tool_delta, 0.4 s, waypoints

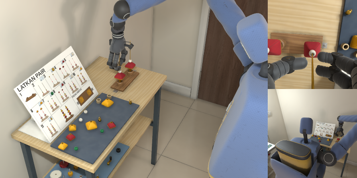R -76 1052 1602, 0 100 -1, -46 -1 -89, 18, tips 0 -21 159, 15 19 161, -15 18 160. Base. Camera 1945, 0 60 80, 100 -1 0

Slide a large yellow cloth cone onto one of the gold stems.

R504500496500500500513t500491500i500509499m500510500 B500500500
